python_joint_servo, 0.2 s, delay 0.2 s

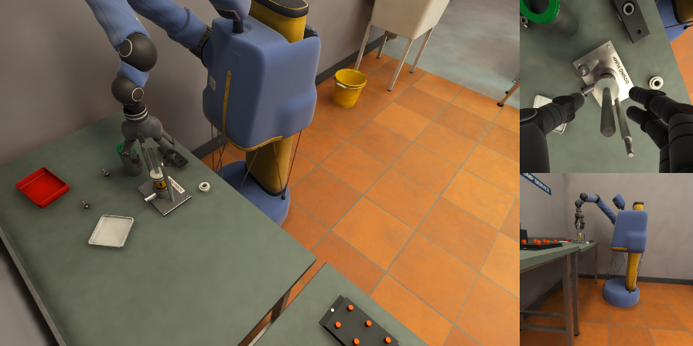R joints 136 0 -105 106 -62 41 45, 548 222 981, -1 -1 -100, -91 42 1, 60, tips 0 -42 177, 15 40 178, -15 41 178. Torso joints 449. Base. Camera 705 942 1697, -42 -50 -76, -79 61 4
arm.servo_j([2.369, 0.006, -1.829, 1.852, -1.079, 0.707, 0.778])
arm.gripper.move(0.060)
arm.move_thumb(0.000, -0.042, 0.177)
arm.move_index(0.015, 0.040, 0.178)
arm.move_middle(-0.015, 0.041, 0.178)
torso.move(0.449)
base.move(0.000, 0.000, 0.000)

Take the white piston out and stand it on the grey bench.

arm.servo_j([2.312, -0.003, -1.851, 1.891, -1.046, 0.623, 0.817])
arm.move_thumb(0.000, -0.042, 0.176)
arm.move_index(0.015, 0.041, 0.178)
arm.move_middle(-0.015, 0.040, 0.179)
